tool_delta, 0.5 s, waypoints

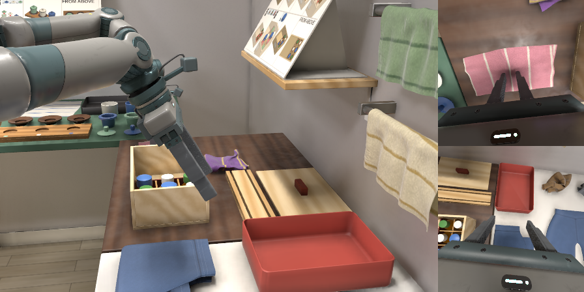R -23 342 733, 50 87 5, 10 0 -100, 89. L -208 518 1332, 0 100 0, 19 0 -98, 28. Base. Camera 532, 0 35 94, 100 0 0

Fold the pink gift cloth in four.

R500500500 L500499503500500500496 B500500500
